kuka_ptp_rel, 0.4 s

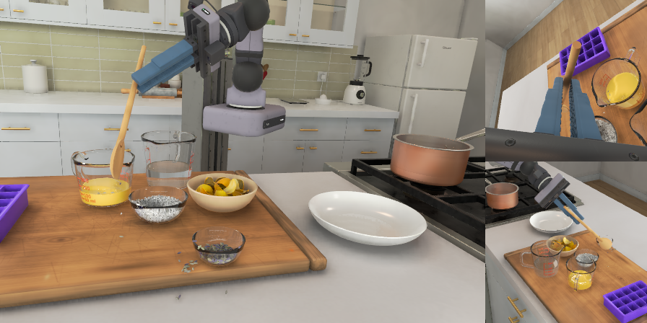R joints 62 24 94 -73 46 -25, 166 -600 253, -36 -78 -51, -34 62 -70, 10. Torso joints 847. Camera 630 -1089 303, -44 85 -27, 88 48 6

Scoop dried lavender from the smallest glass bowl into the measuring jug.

PTP_REL {A1 -10.70, A2 7.30, A3 0.67, A4 -15.01, A5 7.98, A6 13.69}
GRIP(0.0)
